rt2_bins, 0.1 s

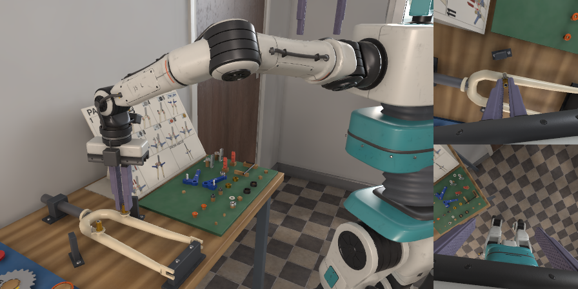R 365 73 470, 0 0 -100, 0 -100 0, 128. L 170 727 81, 0 0 -100, -47 -88 0, 11. Base. Camera -550 754 513, 87 -32 -37, -34 -94 1

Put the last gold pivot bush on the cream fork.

0 128 128 128 128 128 128 0 128 128 128 128 128 128 255 128 128 128
